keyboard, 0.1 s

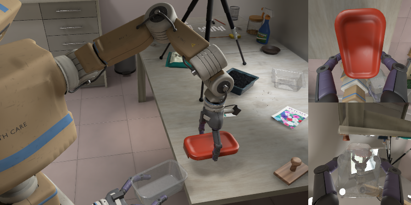R 3 662 523, 84 7 53, -53 0 85, 69, tips 0 -44 146, 0 41 146. L 176 609 655, 0 100 1, 24 1 -97, 90, tips 0 57 146, 0 -50 147. Camera 719, 0 57 83, 100 0 0

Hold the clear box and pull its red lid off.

R> x15 L> d15 f14 w11 e2 x15
